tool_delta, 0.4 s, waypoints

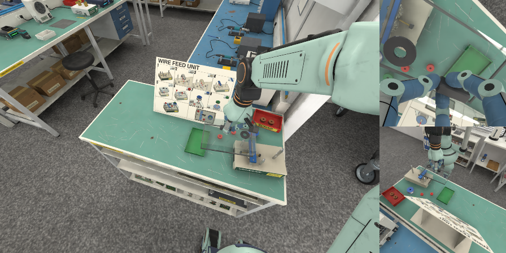R 155 491 339, -4 100 0, -98 -4 19, 10, tips 0 -12 145, 12 6 146, -12 6 146. Base. Camera 1525, 0 82 58, 100 0 0

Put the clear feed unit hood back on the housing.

R502339489500501500508t500519489i467487475m532486477
